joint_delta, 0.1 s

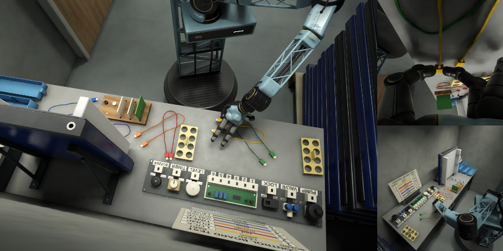R joints -64 74 -64 121 59 44 -10, 561 0 30, -8 -46 -88, 92 -38 11, 13, tips 0 -21 157, 30 126 156, 0 15 159, -30 126 156. Torso joints 464. Base. Camera 993 -209 1140, -36 3 -93, 15 99 -3

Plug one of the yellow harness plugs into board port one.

R556444501472526541466487t500518489i500500499m500473482r500500500 T501
